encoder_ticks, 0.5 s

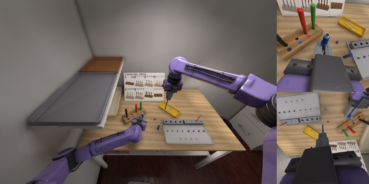R joints 119 30 66 81 -31 -105 -111, 563 -154 1088, 0 0 -100, -15 99 0, 0. L joints 34 27 112 108 -32 75 -136, 545 3 872, 84 -21 -50, -24 -97 0, 11. Torso joints 767. Base. Camera 135 6 1492, 76 5 -65, 7 -100 0
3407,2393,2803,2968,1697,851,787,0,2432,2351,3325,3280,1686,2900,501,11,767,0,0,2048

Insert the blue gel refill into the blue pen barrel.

3387,2169,2831,2865,1736,884,887,0,2433,2351,3325,3281,1687,2900,500,0,766,0,0,2048
